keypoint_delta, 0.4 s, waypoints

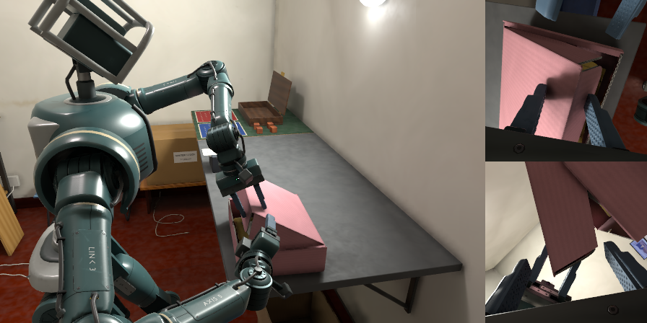R 40 510 732, 10 12 99, -51 86 -5, 88. L 27 488 819, 36 93 4, -93 36 -12, 46. Base. Camera 666, 0 40 92, 100 0 0

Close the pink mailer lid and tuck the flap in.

R500500500 L489512499517497501507495500 B500500500
